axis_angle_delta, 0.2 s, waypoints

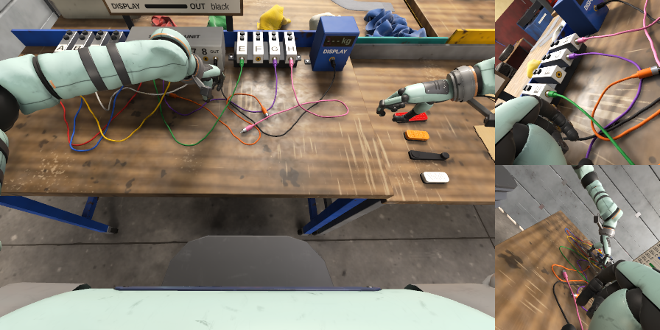R 430 -320 143, 4 29 -96, 14 94 30, 14, tips 14 21 91, 14 58 92, 5 36 62. L 559 93 86, 0 0 -100, -87 49 0, 13, tips 14 -21 90, 14 -58 92, 5 -37 62. Base. Head 0 57. Camera 111 -1 528, 46 0 -89, 0 -100 0

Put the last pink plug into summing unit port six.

right position: 0.0 0.0 0.0; rotation: -0.76 -0.64 -0.11 0.1; gripper: 1.4; thumb: 0.0 0.0 0.0; index: 0.0 0.0 0.0; middle: 0.0 0.0 -0.1
left position: -1.7 -2.3 -0.3; rotation: -0.02 0.00 1.00 15.5; gripper: 1.3; thumb: 0.0 0.0 0.0; index: -0.1 0.0 0.0; middle: 0.0 0.0 0.0
